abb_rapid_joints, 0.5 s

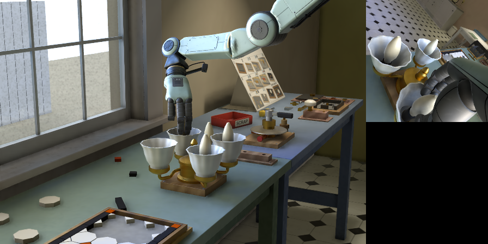R joints 41 44 39 30 -106 -126, 551 -296 956, 0 1 -100, 5 100 1, 35, tips 19 29 148, 31 83 150, 8 84 150, -13 48 79. Torso joints 819. Base. Camera 712 1388 1377, -9 -97 -23, -100 10 0
MoveAbsJ [41.0,43.6,39.0,29.6,-105.7,-126.1], vmax, fine, tool0;
g_MoveTo 35.5;
Set_thumb [19.1,28.9,148.4];
Set_index [30.8,83.5,149.8];
Set_middle [8.3,83.6,149.7];
Set_ring [-13.2,48.5,79.4];
Set_torso [819.1];
Set_base [0.0,0.0,0.0];

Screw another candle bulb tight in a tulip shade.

MoveAbsJ [41.0,43.2,39.8,29.6,-105.8,-125.3], vmax, fine, tool0;
g_MoveTo 27.4;
Set_thumb [19.2,32.9,148.4];
Set_index [30.8,79.4,149.8];
Set_middle [8.3,78.6,149.7];
Set_ring [-13.2,48.6,78.7];
Set_base [0.1,0.0,0.0];
